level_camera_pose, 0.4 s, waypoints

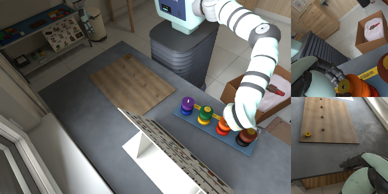R -363 599 1019, 30 89 33, 2 34 -94, 81, tips 13 -10 103, 18 89 104, 3 90 105. L 283 654 364, 0 100 0, -29 0 -96, 19, tips 13 -23 104, 20 -56 106, 5 -54 104. Base. Camera 1500, -6 80 60, 100 7 0
R409650505530589533502534406081t500500500i500500500m500500500 L571663341500600500471500404019t500500500i500500500m500500500 B500500500

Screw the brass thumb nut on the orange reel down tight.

L571663341500600500409500459004t503476491i498514495m500510496
